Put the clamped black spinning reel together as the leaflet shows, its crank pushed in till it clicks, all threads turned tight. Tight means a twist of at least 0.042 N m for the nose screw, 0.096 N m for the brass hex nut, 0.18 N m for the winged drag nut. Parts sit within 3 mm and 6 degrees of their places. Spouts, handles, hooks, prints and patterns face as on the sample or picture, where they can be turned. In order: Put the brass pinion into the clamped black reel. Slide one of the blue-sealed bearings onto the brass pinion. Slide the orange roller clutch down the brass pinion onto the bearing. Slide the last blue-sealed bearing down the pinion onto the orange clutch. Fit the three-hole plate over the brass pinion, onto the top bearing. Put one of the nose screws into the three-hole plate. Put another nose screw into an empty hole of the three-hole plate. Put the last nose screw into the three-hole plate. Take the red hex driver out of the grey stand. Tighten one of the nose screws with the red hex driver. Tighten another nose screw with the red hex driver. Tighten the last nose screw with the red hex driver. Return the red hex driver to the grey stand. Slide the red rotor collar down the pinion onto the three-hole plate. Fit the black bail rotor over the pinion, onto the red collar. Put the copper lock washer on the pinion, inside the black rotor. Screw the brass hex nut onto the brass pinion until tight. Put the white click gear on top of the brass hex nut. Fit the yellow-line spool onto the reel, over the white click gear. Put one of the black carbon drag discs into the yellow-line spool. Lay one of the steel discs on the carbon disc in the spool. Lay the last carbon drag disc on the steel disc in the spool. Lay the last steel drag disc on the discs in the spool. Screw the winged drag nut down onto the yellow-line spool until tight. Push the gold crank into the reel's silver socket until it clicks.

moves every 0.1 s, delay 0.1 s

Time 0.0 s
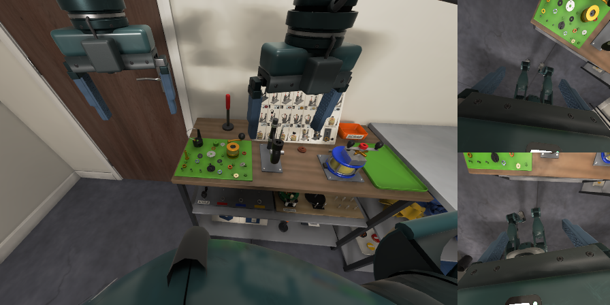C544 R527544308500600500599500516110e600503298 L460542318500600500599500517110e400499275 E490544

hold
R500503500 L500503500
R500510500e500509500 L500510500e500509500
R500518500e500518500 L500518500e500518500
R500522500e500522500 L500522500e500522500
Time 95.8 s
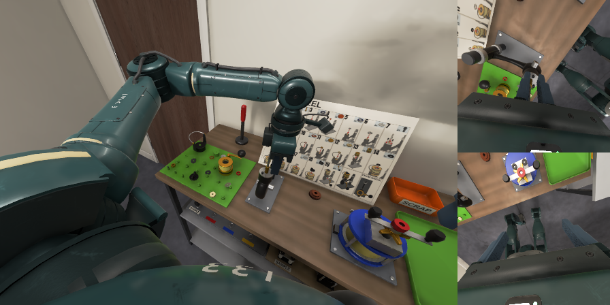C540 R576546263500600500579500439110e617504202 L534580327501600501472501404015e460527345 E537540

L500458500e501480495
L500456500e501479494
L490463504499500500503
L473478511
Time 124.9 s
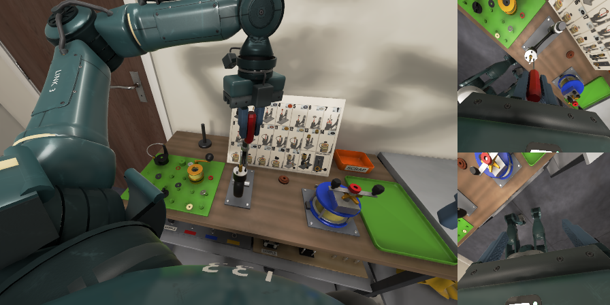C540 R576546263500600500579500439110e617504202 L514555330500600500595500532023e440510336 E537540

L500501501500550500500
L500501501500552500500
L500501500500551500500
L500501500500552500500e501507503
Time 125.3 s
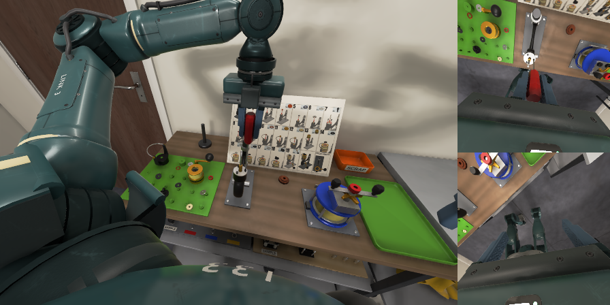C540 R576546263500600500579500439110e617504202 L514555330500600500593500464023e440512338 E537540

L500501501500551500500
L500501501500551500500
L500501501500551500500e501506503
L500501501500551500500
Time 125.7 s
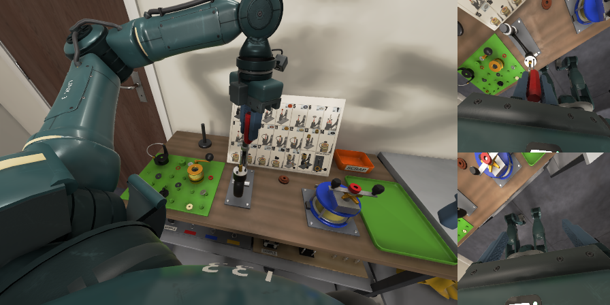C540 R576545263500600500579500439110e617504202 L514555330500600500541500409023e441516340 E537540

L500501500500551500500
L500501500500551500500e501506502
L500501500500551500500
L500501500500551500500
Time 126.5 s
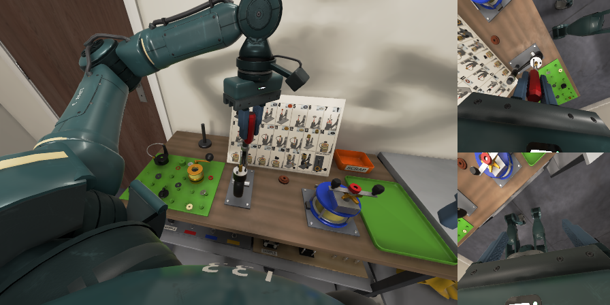C540 R576545263500600500579500439110e617504202 L514555330500600500409500458023e442521342 E537540

L500501500500552500500e501503501
L500501500500551500500e498494498
L500501500500551500500
L501501500500551500500
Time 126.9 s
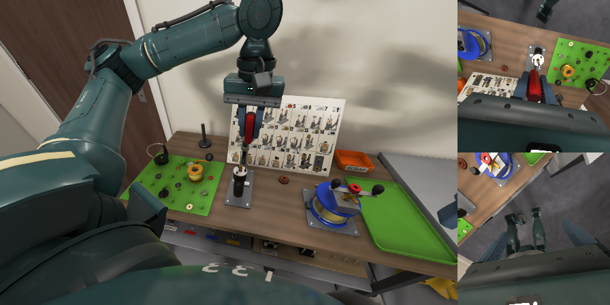C540 R576546263500600500579500439110e617504202 L514555330500600500406500535023e443522342 E537540

L501501500500551500500e502505502
L500501500500552500500
L500501500500552499500
L500501500500548499500
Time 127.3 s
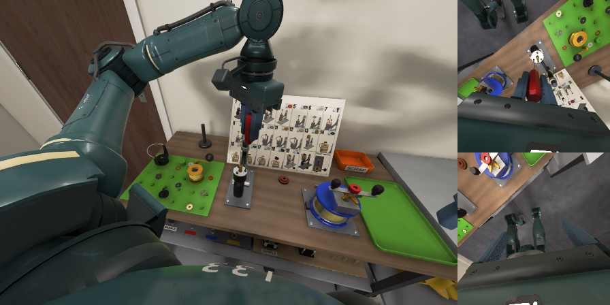C540 R576546263500600500579500439110e617504202 L514555330499600500458500591023e444524343 E537540

L500501500500530500500e501501500
hold
hold
hold
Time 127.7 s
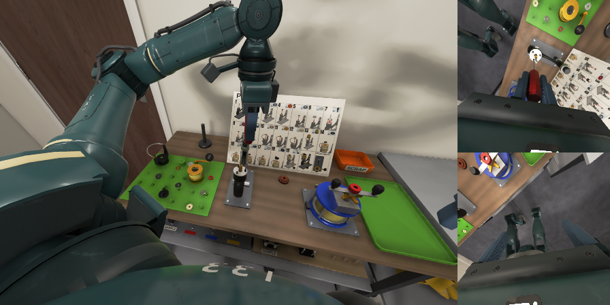C540 R576546263500600500579500439110e617504202 L514555330500600500503500600023e444525343 E537540

L500498500
L500496500
L500494500
L500495500500500500500
hold
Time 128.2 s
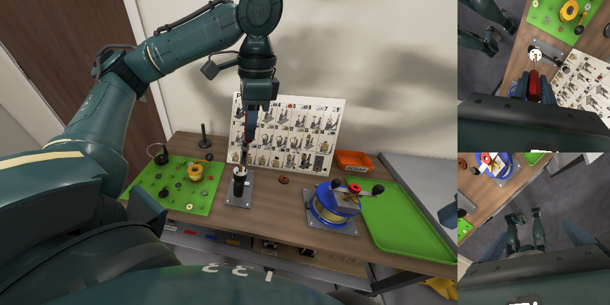C540 R576546263500600500579500439110e617504202 L514554330500600500503500600023e445525343 E537540

L500499500500496500500
L500500500500477500500
L501500500500457500500e497493498
L500500500500448500500e494483494
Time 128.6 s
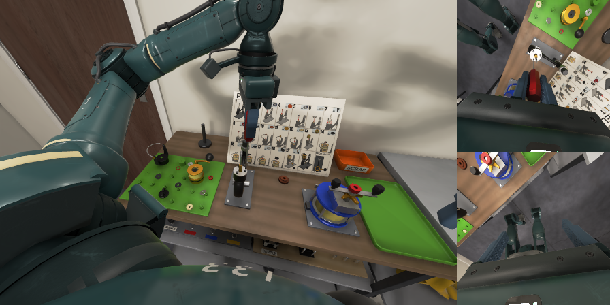C540 R576546263500600500579500439110e617504202 L514553330500600500488500599023e445524343 E537540

L500499500500447500500
L500499500500447500500
L500500500500447500500e497492497
L500500500500447500500
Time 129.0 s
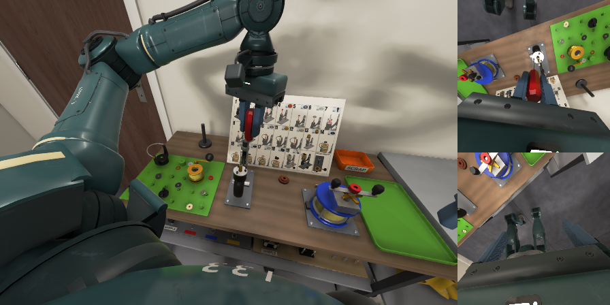C540 R576546263500600500579500439110e617504202 L514553330500600500420500560023e443519341 E537540

L500500500500447500500
L500500501500446500500e497493497
L500500501500446500500
L500499500500446500500
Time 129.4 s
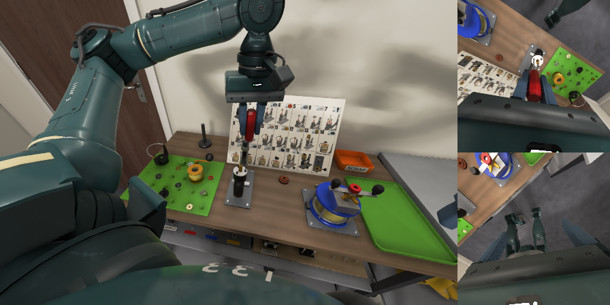C540 R576546263500600500579500439110e617504202 L514553330500600500401500483023e442516340 E537540

L499500499500446500500e497492496
L499500500500447500500
L500500500500447500500e497492496
L500500500499447500500
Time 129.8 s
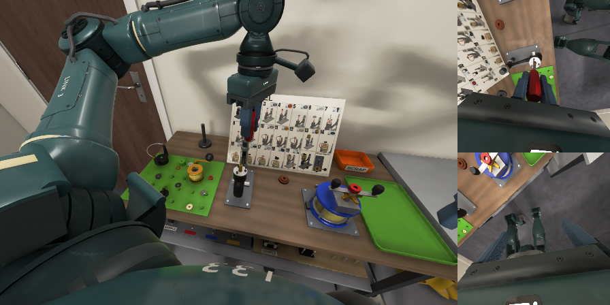C540 R576546263500600500579500439110e617504202 L514553330500600500445500416023e440513338 E537540

L500499499500446500500e498491495
L500499500500447500500
L500500500500446500500
L500500500500447500500e498491495
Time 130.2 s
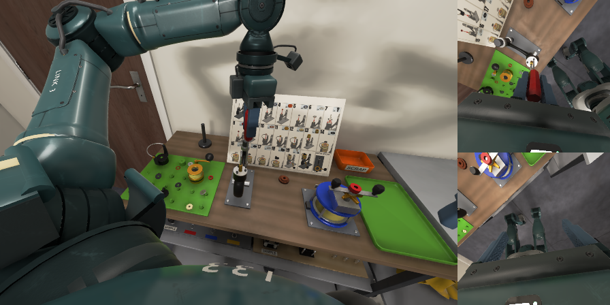C540 R576545263500600500579500439110e617504202 L514553330500600500524500403023e440509336 E537540

L500500500500447500500
L500500499500446500500e498489494
L500500499500446500500
L500500500500446499500
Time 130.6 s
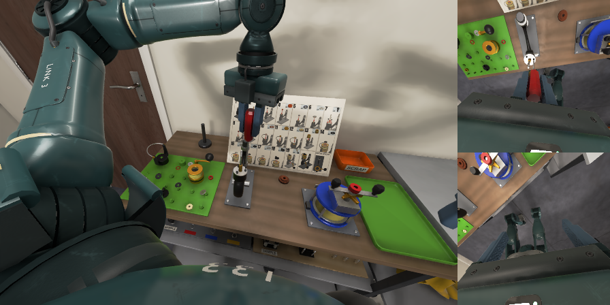C540 R576545263500600500579500439110e617504202 L514553330499600500587500451023e439505334 E537540

L500500500500446499500
L500500500500446500500
L501499500499450500500
L501499500500470500500
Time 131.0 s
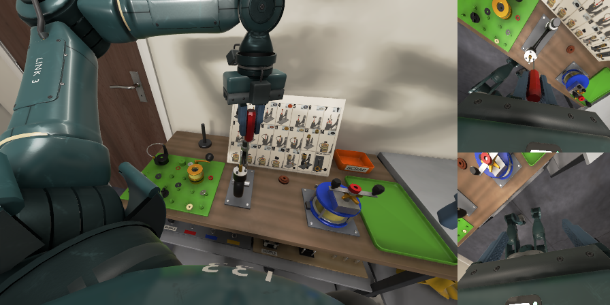C540 R576546263500600500579500439110e617504202 L514553330500600500595500531023e439502332 E537540

L500500500500489500500
hold
hold
L499500501
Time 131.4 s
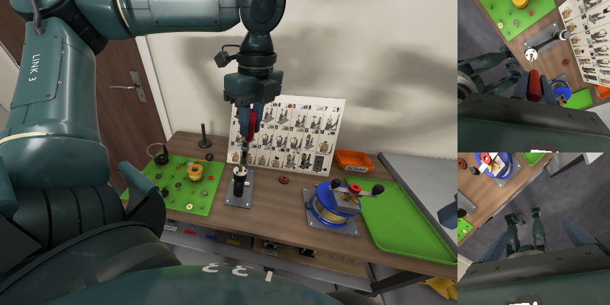C540 R576546263500600500579500439110e617504202 L514553330500600500583500555023e439501332 E537540

L499501501
L499505500
L500508500500504500500
L500506500500522500500e500504502
